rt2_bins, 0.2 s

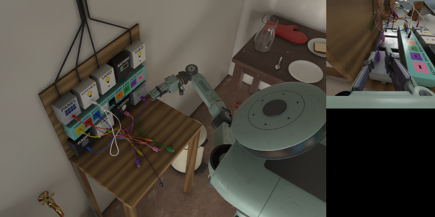R 771 -267 67, 34 93 -16, 0 17 98, 23. Base. Camera 81 568 1250, 39 -51 -77, -80 -60 0

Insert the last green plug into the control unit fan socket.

0 101 130 146 94 133 146 207 128 128 128
